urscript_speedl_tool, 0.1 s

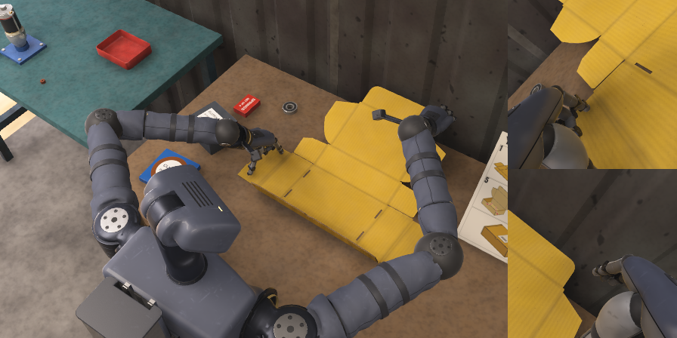R 342 1201 1076, 15 96 22, 55 -26 79, 96, tips 16 -13 123, 21 106 124, 4 106 125, -13 107 122, -28 104 102. L -87 1358 1149, 2 100 1, -78 3 -63, 72, tips 13 15 122, 14 -101 125, 6 -44 72, -10 -40 64, -22 -40 58. Base. Camera 1370, -7 77 64, 100 9 0

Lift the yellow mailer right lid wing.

speedl(in_tool([0.000, 0.000, 0.000, 0.00, 0.00, 0.00]), a=5) # right
rq_move(0) # right
set_thumb([-0.006, -0.015, -0.005]) # right
set_index([0.000, 0.000, 0.000]) # right
set_middle([0.000, 0.000, 0.000]) # right
set_ring([0.000, 0.000, 0.000]) # right
set_little([0.000, 0.000, 0.000]) # right
speedl(in_tool([0.000, 0.000, 0.000, 0.00, 0.00, 0.00]), a=5) # left
rq_move(103) # left
set_thumb([0.000, -0.010, 0.010]) # left
set_index([0.000, 0.010, 0.010]) # left
set_middle([0.000, 0.000, -0.012]) # left
set_ring([0.000, -0.010, -0.017]) # left
set_little([0.007, 0.000, -0.016]) # left
set_base([0.000, 0.000, 0.00])
